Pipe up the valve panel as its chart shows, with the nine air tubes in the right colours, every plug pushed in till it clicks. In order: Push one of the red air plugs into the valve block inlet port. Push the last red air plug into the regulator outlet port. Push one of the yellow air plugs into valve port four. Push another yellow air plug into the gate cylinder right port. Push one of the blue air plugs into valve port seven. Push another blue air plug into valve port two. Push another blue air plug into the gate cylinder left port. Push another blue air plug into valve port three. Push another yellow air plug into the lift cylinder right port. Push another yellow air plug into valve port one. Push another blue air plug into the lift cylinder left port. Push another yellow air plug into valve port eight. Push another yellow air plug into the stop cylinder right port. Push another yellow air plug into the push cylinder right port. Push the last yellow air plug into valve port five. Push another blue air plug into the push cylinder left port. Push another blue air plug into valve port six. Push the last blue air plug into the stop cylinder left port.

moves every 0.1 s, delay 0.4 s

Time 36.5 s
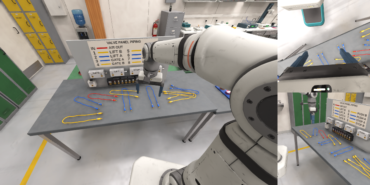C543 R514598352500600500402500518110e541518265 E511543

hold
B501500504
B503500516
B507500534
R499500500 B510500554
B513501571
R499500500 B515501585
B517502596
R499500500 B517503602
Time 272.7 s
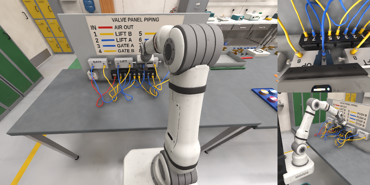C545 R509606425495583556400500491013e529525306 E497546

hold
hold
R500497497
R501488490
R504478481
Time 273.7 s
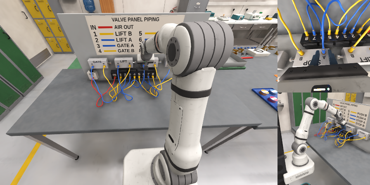C546 R510602421495581558400501491029e530522300 E497546

R538500460498501500500
R538499460
R538499460498501500500
R538500460498502500500
R538500461
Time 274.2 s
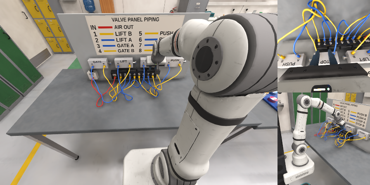C546 R526597401495582556400500492029e535517281 E497546

R537500461499501499500
R536500462498501499500
R531500467
R525499474
R515500485
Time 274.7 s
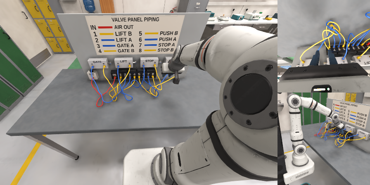C546 R546597380496583555400500493029e535516261 E497546

hold
hold
hold
hold
hold
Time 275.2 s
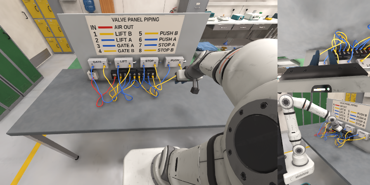C545 R560597365497584554400500494029e530518251 E497546

hold
hold
hold
hold
hold
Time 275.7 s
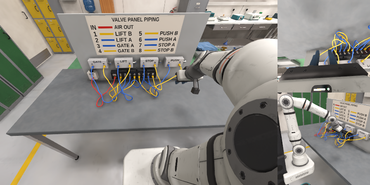C546 R561597365497584554400500494029e530518251 E497546

hold
hold
hold
hold
hold
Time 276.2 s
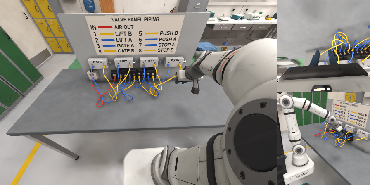C546 R561597365497584554400500494029e530518251 E497546

done
